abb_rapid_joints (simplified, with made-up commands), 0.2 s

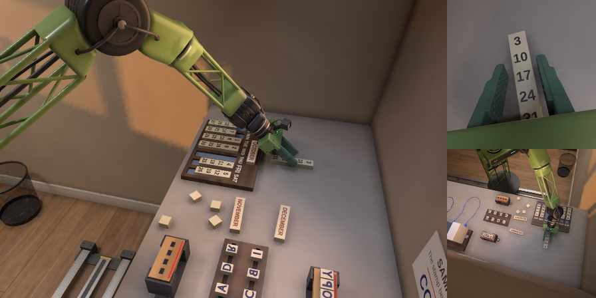R joints 0 58 83 -88 34 -56, 1116 -131 25, 51 -56 -65, -74 -67 0, 39. Torso joints 604. Base. Camera 490 -624 702, 44 63 -64, 82 -57 0
MoveAbsJ [-0.2,57.8,83.4,-88.3,34.2,-55.9], v10, fine, tool0;
g_MoveTo 39.5;
Set_torso [603.7];
Set_base [0.0,0.0,0.0];

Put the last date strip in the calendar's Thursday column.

MoveAbsJ [-0.3,58.1,83.4,-88.9,34.2,-55.1], v40, fine, tool0;
